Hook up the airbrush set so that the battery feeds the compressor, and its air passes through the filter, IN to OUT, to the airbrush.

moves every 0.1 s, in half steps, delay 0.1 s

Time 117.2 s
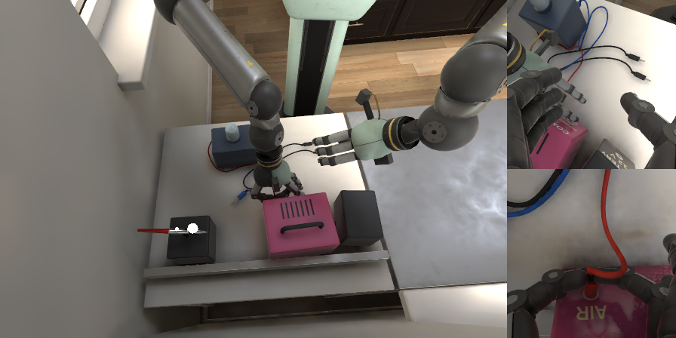C562 R505670316510596474598495519004t500487628i523578645m500509631r477583643e457572391 L539629332448577537580529552060t500540645i523462646m500462647r477462647e621563369

R506490484
R504492483
R503492485
R502492489
R502492497
R502492501
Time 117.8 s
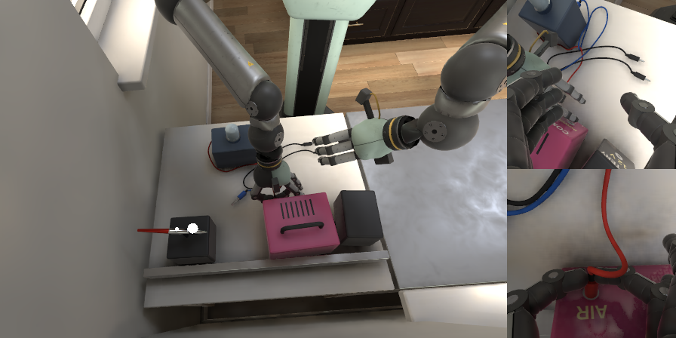C562 R505670316510596474598495520004t500488628i523578645m500509631r477583643e457573390 L539629333448577537580529552060t500540645i523462646m500462647r477462647e621563369

R502492504
R502494508
R502494508t500517489m500473479
R502494508
R502494508500498500500
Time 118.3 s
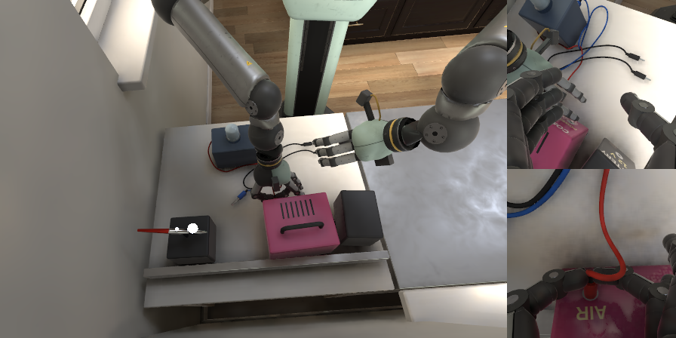C562 R505670316511596473598495519002t500488628i523578645m500508631r477583643e456572391 L539629332448577537580529552060t500540645i523462646m500462647r477462647e622563369

R500494507
Rt500518488m500474479
hold
R501498503500500500500
R501498503t500518487m500473477
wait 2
